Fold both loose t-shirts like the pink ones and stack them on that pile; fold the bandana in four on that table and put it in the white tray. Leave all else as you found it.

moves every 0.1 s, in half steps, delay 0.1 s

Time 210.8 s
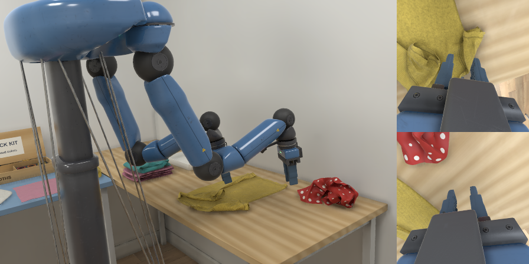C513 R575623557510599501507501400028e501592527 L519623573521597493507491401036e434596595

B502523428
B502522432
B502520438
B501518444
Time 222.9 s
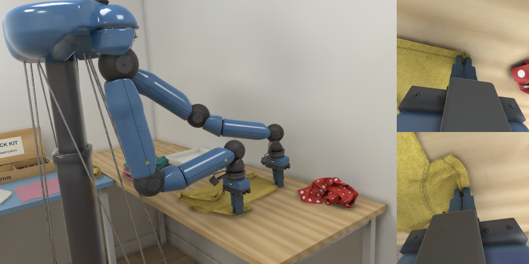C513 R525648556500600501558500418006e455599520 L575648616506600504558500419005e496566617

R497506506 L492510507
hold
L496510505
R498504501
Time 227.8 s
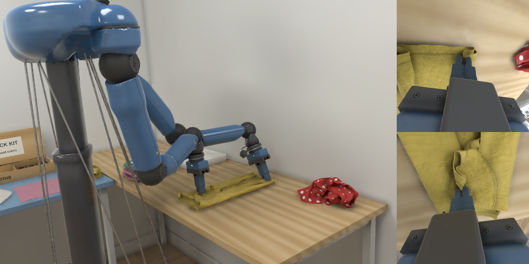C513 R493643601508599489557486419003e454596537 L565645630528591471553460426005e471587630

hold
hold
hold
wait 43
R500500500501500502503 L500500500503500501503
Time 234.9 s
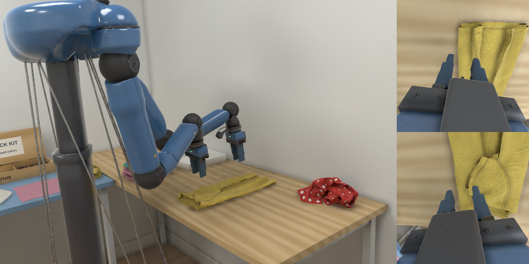C513 R493626610506597523563514424036e453597532 L537626653511599500542495409035e459592630

R522488478499500491500 L459490510505508501500
R519490482499500491500 L466492509505508501503
R515494486499498494500 L472494507
R511496491498498497503 L481496504503502501500
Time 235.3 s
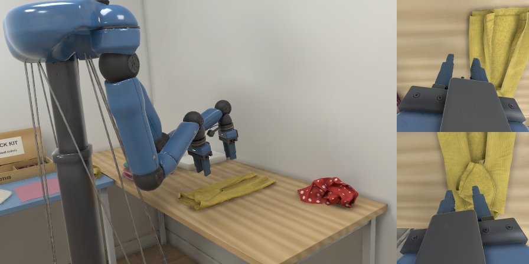C513 R498624606512597522565510424036e453598530 L529624655510599503536499407035e453595629

R506498494499500498500 L491500501
L498500501
hold
hold
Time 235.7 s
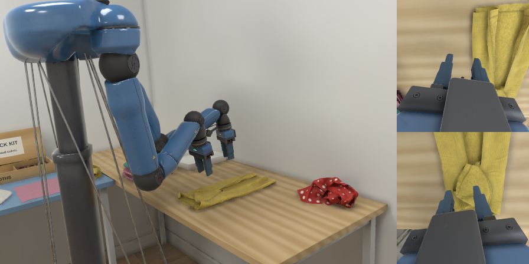C513 R499623605513597522565509425039e453598529 L527624656510599504536500407038e451595629

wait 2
R500498500 L499498498
R500488500e500488500 L499486498e500488500
R500472500e500472500 L500470500e500470500
R500460500e500460500 L500460500e503460501
R500458500e500458500 L500460500e500458500
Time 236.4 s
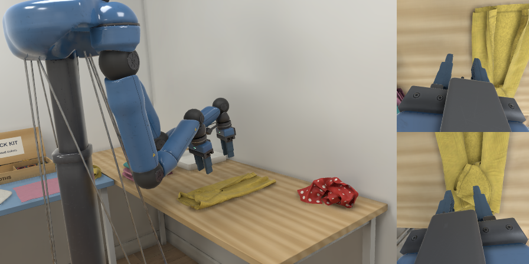C513 R499620605512597522565509425039e453595529 L527620656510599504536500407038e451592629

R500466500e499464498 L500466500e500464500
R500482500e499480498 L500482500e500478500
hold
hold
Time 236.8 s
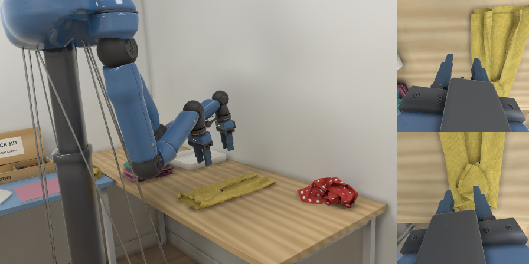C513 R499613605513597522565509425039e453587529 L527613656510599504536500407038e451585629

hold
hold
hold
B501498505
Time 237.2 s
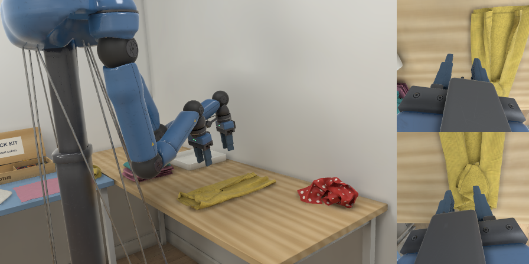C513 R499613605512597522565509425039e453587529 L527613656510599504536500407038e451585629

B502495518
R500500500 B504490533
B506486547
B507483558
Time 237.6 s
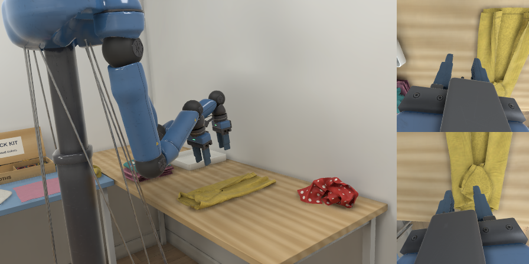C513 R497613608511597523570509429039e456587529 L522613661510599505542500409038e449585629

B508482565
B509481568
B509481569
B508482565
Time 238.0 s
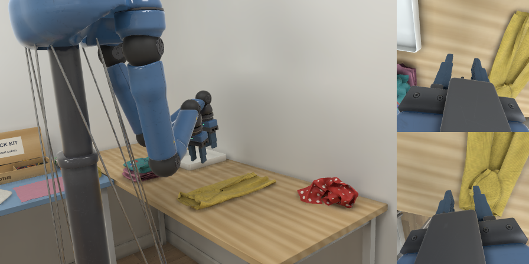C513 R492613616506597524583509445039e467587531 L505613673509599507560500420038e441585627

B507484557
B506487546
B504491533
B502495518
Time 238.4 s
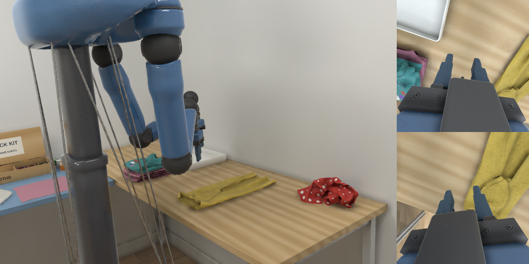C513 R487613622502597525591509459039e476587534 L491613680508599508572500431038e433585624

hold
hold
hold
hold
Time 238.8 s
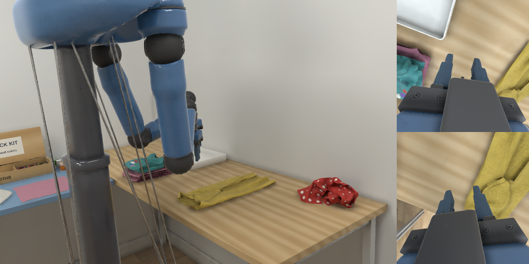C513 R486613623502597525592509461039e478587535 L489613681507599508573500432038e432585624

hold
R501500495500496500500 L500500493500508500500
R502500487499492498500 L498500485502516499500
R504500479498488497500 L495500475502524499500
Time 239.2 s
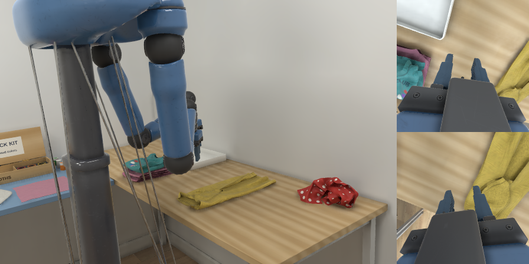C513 R486613622501597525593508463039e478588535 L489613680508599508570500429038e432585623

R505500474497484495500 L492500470502532499500
R505500474498482497500 L492500467503534501500
R505502474498480497500 L495502464503534501500
R507504473497482495500 L494502462502534499500
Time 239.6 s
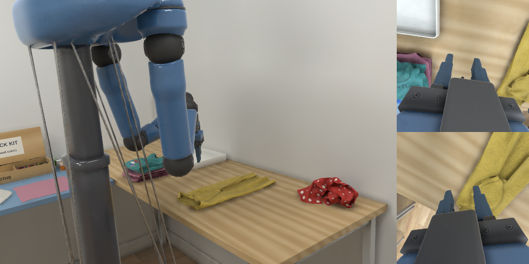C513 R487613617501597524597505475039e478588531 L487613674510599508552502415038e429587619

R507504473497482495500 L494504462502534499500
R504504472498482497500 L494504462502534499500
R504504472500482496500 L494504459502534499500
R506504471497482495500 L493504457503534501500
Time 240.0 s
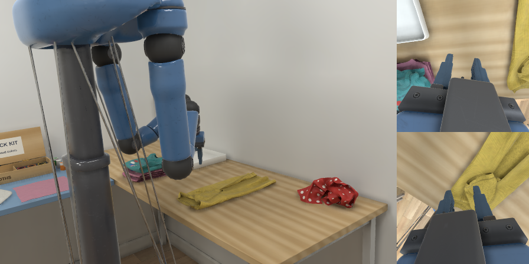C513 R488614611501597522599502489039e477589526 L486614665513599507528503404038e424588614

R507504473497482495500 L492504456503536501500
R507508473498482497500 L494506455502536499500
R504508472498482497500 L494508455502534499500
R504508472497482495500 L494508455502534499500
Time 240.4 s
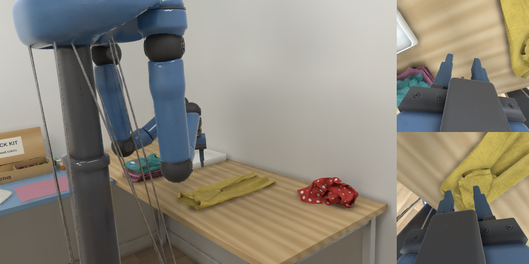C513 R490616605501598521600498503039e477589520 L485616655514599505501505400038e418589608

R506508471497482495500 L493508453502534499500
R506508471498482497500 L492508451502534499500
R506510471498482497500 L494510450502534499500
R506510471497482495500 L494510450502534499500
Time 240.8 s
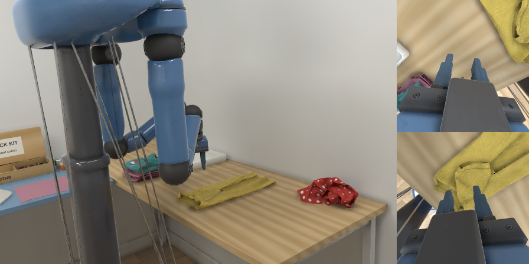C513 R491618598502598519598495517039e476589515 L483618644516599503475507404038e412589604

R507510473499482494500 L493512449502534499500
R506512471500482496500 L493512449502534499500
R506514471498482497500 L493512449502534499500
R506514471497482495500 L493512449502534499500
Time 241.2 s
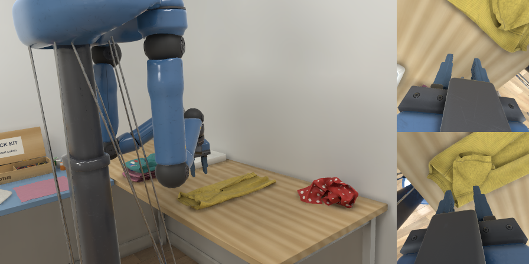C513 R493620592502598519595492531039e474589508 L482620633517599500450509414038e405589600

R506514471497482495500 L492514447502534499500
R506518471496482498500 L493518446501530502500
R505524469494484501500 L491524445500526504500
R505538469493484504500 L491540442497522506500
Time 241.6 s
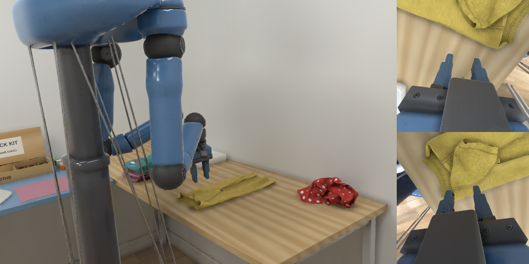C513 R494624585502599516589491544039e472588502 L480624621516599498431509428038e398588599

R505552469492482507500 L490554441496518509500
R504558472492484507500 L492556444496516509500
R502554476494488506500 L491554450495514508500
R500542481495492503500 L494542462496510505500
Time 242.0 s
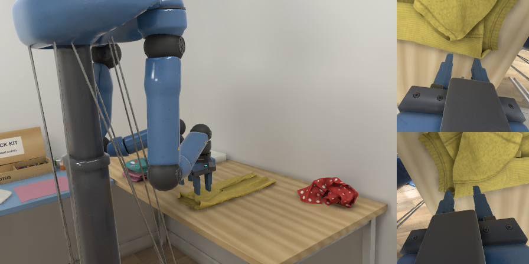C513 R495636579496599511584498555039e469587499 L478635608509599494421503439038e395587602

R501528486497494502500 L496528474498506504500
R500514493 L497512488
L498504497
L500500500
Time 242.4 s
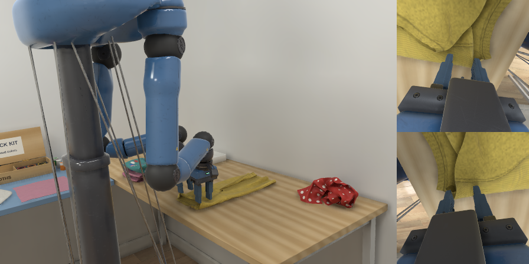C513 R495641576494599508582500558039e468587498 L477641604506600492419500442038e394587603

hold
hold
hold
R501498502
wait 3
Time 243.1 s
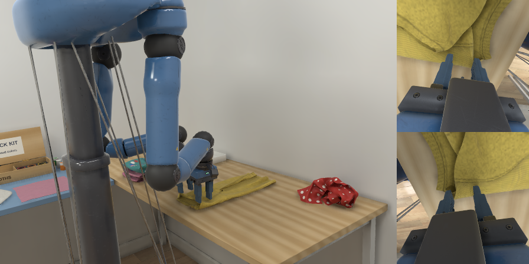C513 R495641576494599508582500558039e468587498 L477641604506599492419500442038e394587603

R501506502 L500506500
R502512503500498500500 L502512499
R503512505 L502512499
R503512505 L502512499498500501500
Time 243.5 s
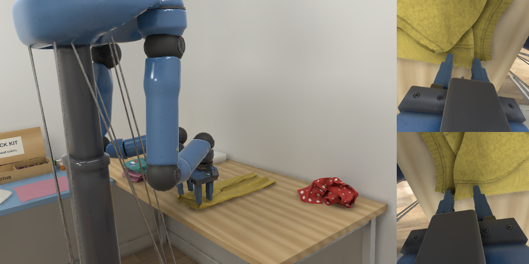C513 R495642577494599508581500559039e468587498 L478643604506599492419500442038e394587603

R503514505 L502514499
R502514503 L503512501
R501506502500500500497 L500506500
R500500500500500500496
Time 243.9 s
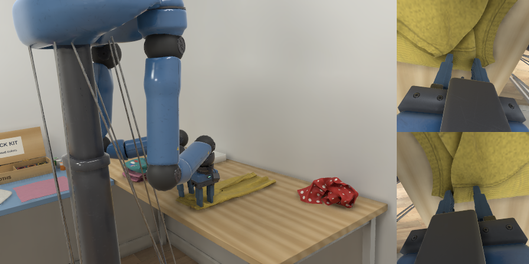C513 R496645578494599508581500559039e469587499 L478645604506599491419499442038e395587603

R500500500500500500508
L500500500
R500500500500500500503
hold
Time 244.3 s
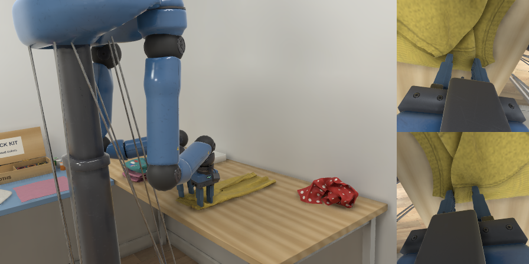C513 R496645578494599508581500559035e469587499 L478645604506599491419499442038e395587603

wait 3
L500500500
R500502500 L500502500
R500504500 L500504500
L500506500
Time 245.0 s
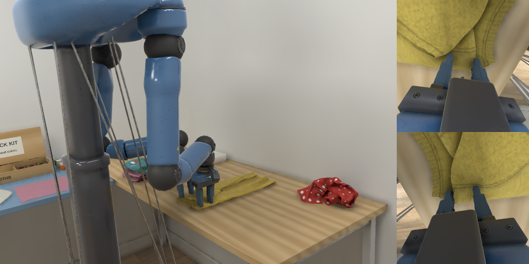C513 R496646578494599508581500559038e469587499 L478646604506599491419499442038e395587603

L502506499
R500502500 L502504499
L500504500
R500502500
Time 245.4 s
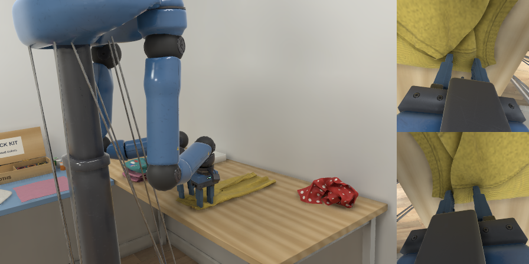C513 R496646578494599508581500559038e469587499 L478647604506599491419500442038e395588603

R500502500
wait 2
R500500500500500500491 L500502500500500500492
R501502502 L500504500
R502502503500500500490 L503504501500500500490
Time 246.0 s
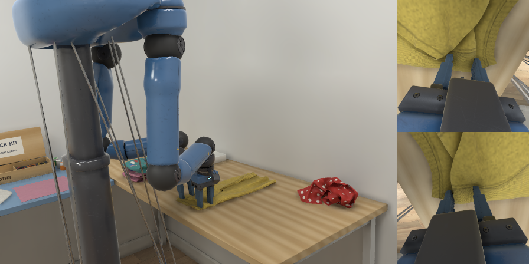C513 R496646578494599508581500559038e469587499 L478647604506599491419500442038e395588603

R505502504 L504504502
R505502504 L505504504500500500490
R505504504500500500490 L505504504500500500490
R505502504500500500490 L505504504500500500496
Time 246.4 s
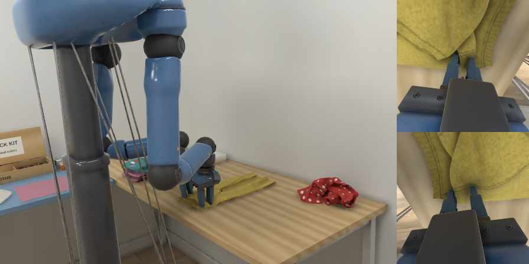C513 R497647579494599508581500559022e469588500 L479647604506599491419500442019e396588603

R505502504500500500496 L505504504
R505504504500500500491 L505506504499500498494
R504504502 L505506504
R504504502500500500496 L504504502500500500497
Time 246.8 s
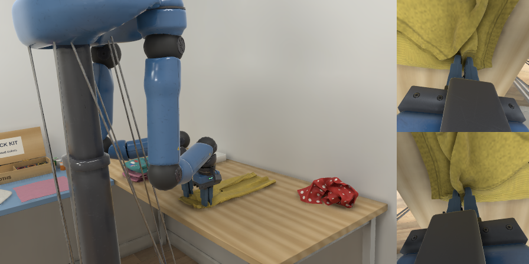C513 R498647580494599508581500559010e469588501 L480647605506599491419500442010e397588603

R505504504 L505506504
R505504504 L505506504
R504506502 L505504504
R505506501 L505506504
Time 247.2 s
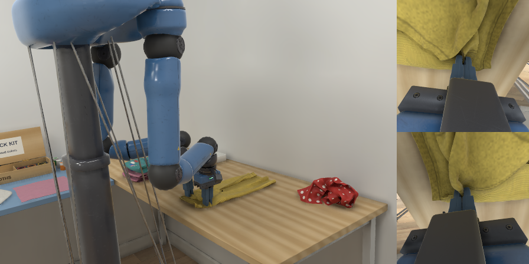C513 R498647580494599509581500558005e470588502 L481647605506599491419500442004e398588603

R504504502500500500490
hold
hold
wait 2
R506494503 L506494506502500499500
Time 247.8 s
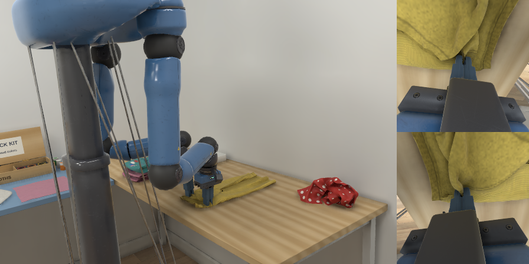C513 R499647580494599509581500558004e470588503 L481647606506599491419500442004e398588603

R513482506503500498500 L511482510502500496500
R519468512504500495500 L517470513503500494495
R522458513505500492500 L521460516505500492500
R525454515505500492500 L525454518508500493500
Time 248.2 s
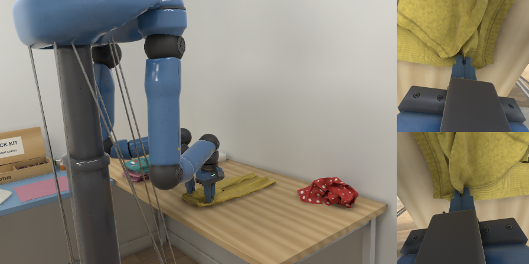C513 R501643582496599510581497558004e470588503 L483643607508599493419503442004e399588603

R526456517505500492500 L525456518508500493500
R527460519505500492500 L526460520505500492500
R528462520505500492500 L528462520505500492500
R530464519503500494500 L528464520506500494500
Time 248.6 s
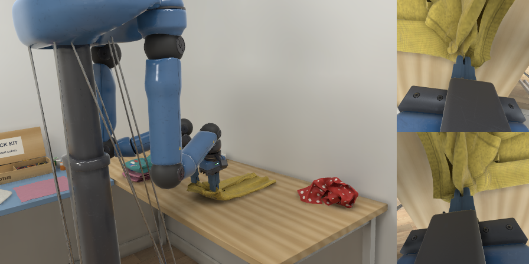C513 R507634586502599514581490558004e471589507 L489634611514599497419510442002e402589603

R530468519502500496500 L529466522504500495500
R529468522502500496500 L529468522502500496500
R532468523 L532470523
R535470524502500499500 L534470522502500499500
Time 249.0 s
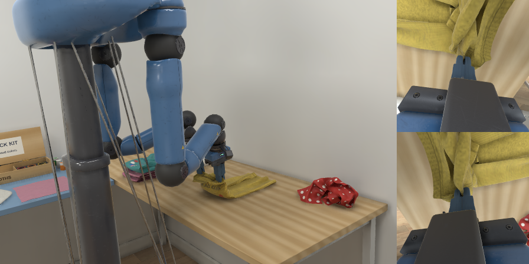C513 R514626590505598517580486558004e474589513 L495626616518598500420515442002e409589604

R536472525502500499500 L535472524
R536474525501500497500 L537474527502500499500
R536476525501500497500 L537474527501500497500
R533478525 L533478525501500497500
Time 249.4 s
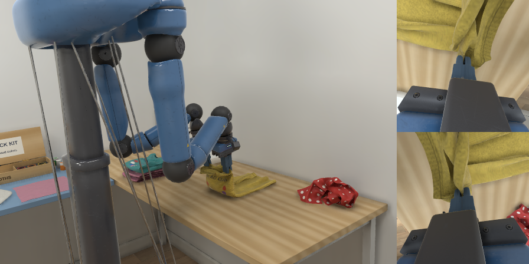C513 R521620596506598518580485558004e479589521 L503620622519598501420516442002e418589605

R529482522501500497500 L531482521
R524488516 L524488516502500499500
R516492511502500499500 L516492511
R508494505
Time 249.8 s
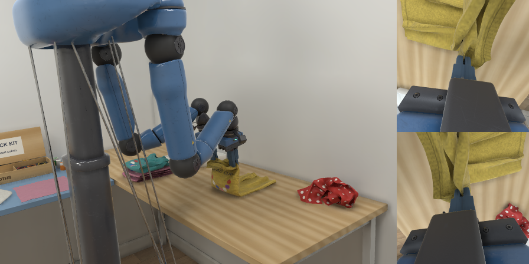C513 R528616601508598518580483558004e483588528 L510616627520598501420517443002e426588608

L503498501
hold
hold
hold
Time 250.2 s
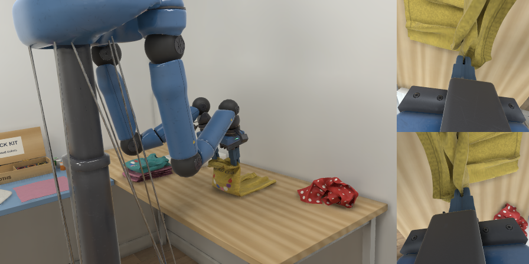C513 R529615601507598519580483558004e484588529 L511615627520598502420517443002e428588608

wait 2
R500500500
hold
R504500502 L502500503
R511504507498500501500 L510502508498500501500
R520508514498500504500 L520506514498500504500
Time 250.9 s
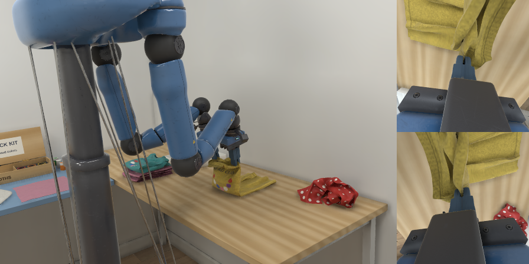C513 R530615602507598518580483558004e484588529 L511615628520598501420517443002e428588608

R529510522497500506500 L530510519496500505500
R534512526495500508500 L535514524496500505500
R534516526494500506500 L536516525497500506500
R533518525496500505500 L532516523497500506500
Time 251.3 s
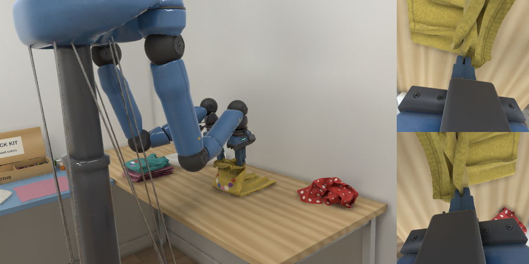C513 R536618607502599515581489558004e489586535 L518618632516599498419512442002e435586611

R531518521496500505500 L531516521494500506500
R531518521497500506500 L529518522494500506500
R531520521495502508500 L529520522497500506500
R528522520494502506500 L528522520497500506500
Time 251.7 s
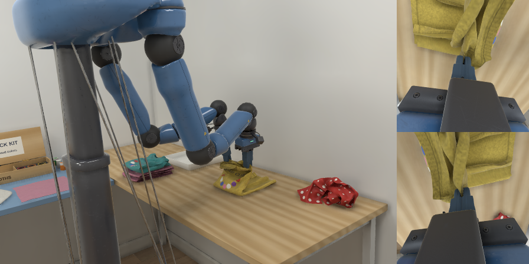C513 R543623612498599512581495558004e496583543 L525622637510599494419505442002e444583615

R528522520494500506500 L528522520495500508500
R527522519495500508500 L527522519494500506500
R525524518493500509500 L525524518493500509500
R525528518493500509500 L525528518494500510500
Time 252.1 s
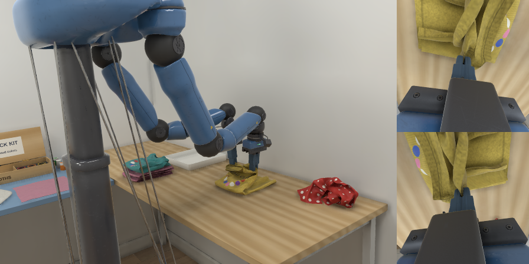C513 R550628616492599507581503558004e503579550 L531628642505599490419498442002e453579619

R525530518494500510500 L525530518493500509500
R524532516494500510500 L524532516492500510500
R523532515492500510500 L523532515493500511500
R520532514492500510500 L520532514493500509500
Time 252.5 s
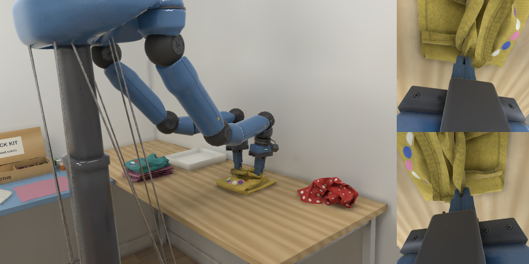C513 R555635620484599502581512558004e511572557 L536635645496599484419488442002e463572624

R516530511493500509500 L516530511495500508500
R512526509497500506500 L512526509495500508500
R510518506498500504500 L509518507496500505500
R505512501497500502500 L503512505
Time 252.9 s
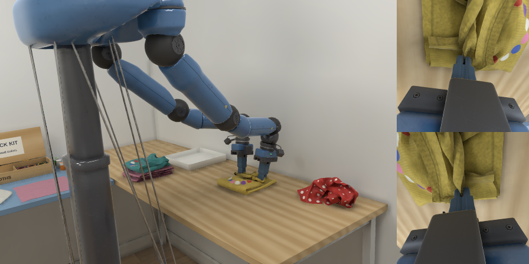C513 R558642622478598497580520557004e520561566 L540641648491598480420481443002e474561630

R500504500498500501500
R498500501 L500500500501500502500
hold
L499500498
